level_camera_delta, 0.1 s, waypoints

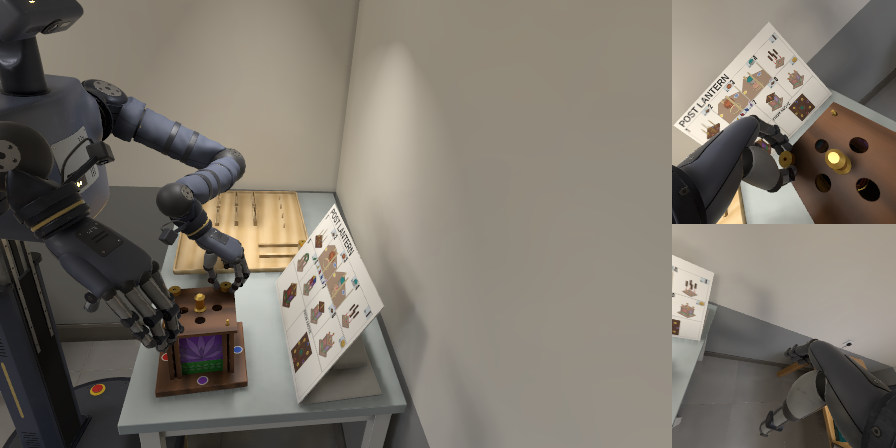R -211 400 416, 0 100 0, 96 0 -27, 96, tips 15 -12 123, 21 106 124, 4 106 125, -13 107 122, -28 104 102. L -181 644 792, 0 100 -2, -100 0 2, 22, tips 15 -28 124, 23 -64 125, 6 -66 125, -10 -40 66, -21 -39 60. Base. Camera 817, 6 50 86, 99 -11 0

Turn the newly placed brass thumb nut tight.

R500499501499499500500t500500500 L501501501501538500484t501486496i499506498m500507497r500500497l500500497 B500500501
